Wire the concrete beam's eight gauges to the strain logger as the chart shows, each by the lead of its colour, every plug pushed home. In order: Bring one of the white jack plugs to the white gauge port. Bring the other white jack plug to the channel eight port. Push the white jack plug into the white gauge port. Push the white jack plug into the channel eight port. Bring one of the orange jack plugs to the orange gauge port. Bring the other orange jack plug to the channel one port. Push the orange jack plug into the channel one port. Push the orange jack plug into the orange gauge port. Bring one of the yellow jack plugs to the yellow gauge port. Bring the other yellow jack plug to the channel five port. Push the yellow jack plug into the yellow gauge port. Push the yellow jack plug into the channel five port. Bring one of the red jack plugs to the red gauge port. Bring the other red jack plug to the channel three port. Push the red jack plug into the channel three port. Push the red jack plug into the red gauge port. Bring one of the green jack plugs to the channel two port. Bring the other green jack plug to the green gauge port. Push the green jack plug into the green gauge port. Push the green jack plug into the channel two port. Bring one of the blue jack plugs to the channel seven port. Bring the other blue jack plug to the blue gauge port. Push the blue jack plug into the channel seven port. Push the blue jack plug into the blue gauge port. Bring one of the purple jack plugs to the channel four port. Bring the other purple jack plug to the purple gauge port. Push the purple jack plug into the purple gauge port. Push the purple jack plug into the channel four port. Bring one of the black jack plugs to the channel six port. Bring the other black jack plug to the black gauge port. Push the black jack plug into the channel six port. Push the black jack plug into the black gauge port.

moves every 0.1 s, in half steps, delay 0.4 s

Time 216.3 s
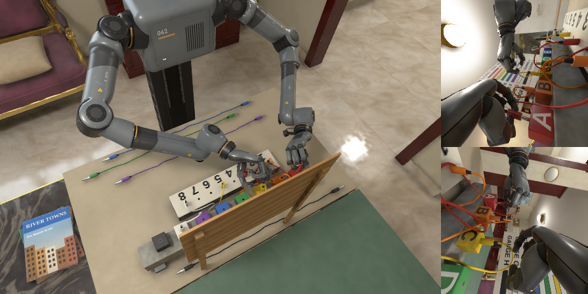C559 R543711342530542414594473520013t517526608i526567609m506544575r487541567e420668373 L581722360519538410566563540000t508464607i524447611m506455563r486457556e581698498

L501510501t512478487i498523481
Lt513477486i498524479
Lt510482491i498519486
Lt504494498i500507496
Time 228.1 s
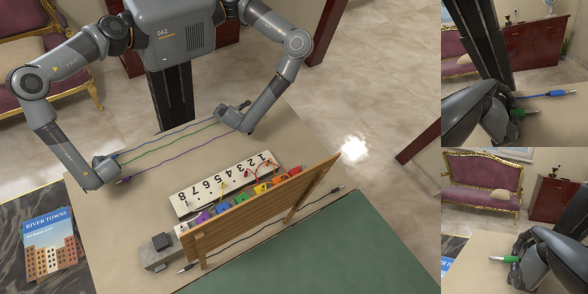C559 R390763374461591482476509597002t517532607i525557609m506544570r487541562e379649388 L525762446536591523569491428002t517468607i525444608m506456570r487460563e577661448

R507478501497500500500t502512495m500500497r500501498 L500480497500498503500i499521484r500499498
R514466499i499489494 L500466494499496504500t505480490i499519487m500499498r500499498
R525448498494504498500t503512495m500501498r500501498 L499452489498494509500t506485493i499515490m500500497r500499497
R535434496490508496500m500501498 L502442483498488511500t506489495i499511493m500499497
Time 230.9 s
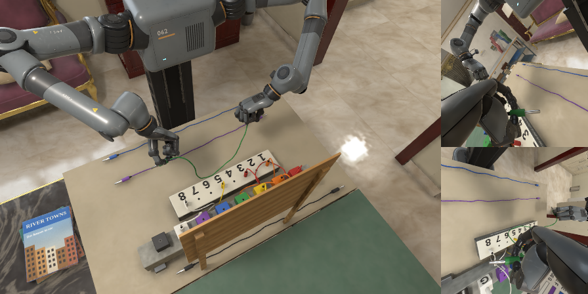C559 R474698353519569430563546563000t514535607i525555609m506545564r486543557e373630398 L537712401495595468596514525001t516467608i525445609m506455563r486457556e594641496

R561490479501508463500 L513504464474478490500t507476486
R560492478501510463500 L512508465473478492500
R558496479502512464500 L511512467471480493500
R558498479502512464500 L509516468471480490500
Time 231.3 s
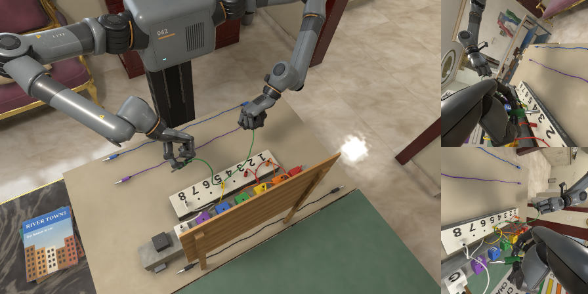C559 R489693348532561428577527557000t513535607i525555609m506545564r486543557e377632393 L541710391507587451590515541000t516467607i525445609m506455563r486457556e594641497

R560504481502510464500 L511520470471480490500
R555510480505510464500 L508522473470482492500
R551516479506512466500 L507528477470482489500
R551520481505514467500 L506530478470484489500
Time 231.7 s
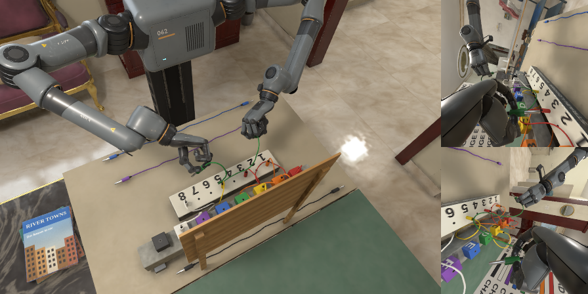C559 R502691343541553426586504551000t513535607i525555609m506545564r486543557e382637387 L544712383521575437584520551000t516467607i525446609m506455563r486457556e594644494

R551532481505512470500t510522487i499478483e534592482 L507538480471484490500
R550544480506508476500e540602488 L506546481474486493500t507478488i499520484
R544554480503506484500 L505550483478490494500t507477487i498521483
R536552484501504490500 L505546486486494495500t507476486i498522482
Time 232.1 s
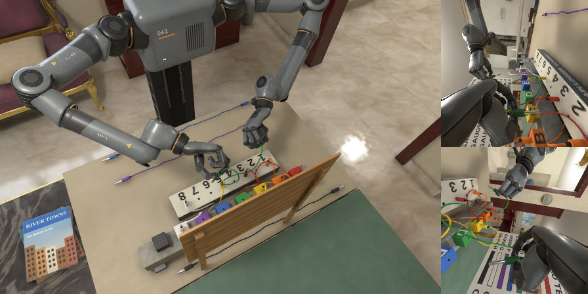C559 R515692339548545424588478543000t513535607i525555609m506545564r486543557e388653381 L546716377536557426578526558000t516467607i525446609m506455563r486457556e594653488

R523544489500502494500 L502538491493496496500t507480489i499519485m500500499
R514530494t509521488i498479484 L501528496t507483492i499516489r500499500
R506516500t509517491i499483487m500500499r500501499 L500516497t506488495i499512492r500499499
Rt508513494i499486491m500500498r500501498 Lt505489495
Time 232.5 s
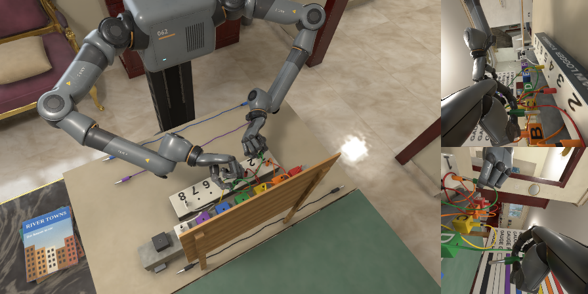C559 R526701335550540423586463536000t514535607i525555609m506545564r486543557e397671379 L548726372545542421574533559000t516467607i525445609m506455563r486457556e592666482

R500500500t508510496i499489493r500501499 Lr500501500
Rt507511495 Lm500500501
Rm500500501r500500501
hold
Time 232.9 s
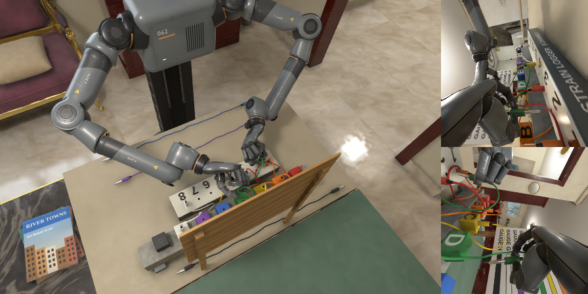C559 R528707334550539423585462536000t514535607i525555609m506545563r486543556e399676379 L549731371546539421573533559001t517467608i525445609m506455562r486456555e592669480

hold
hold
hold
hold
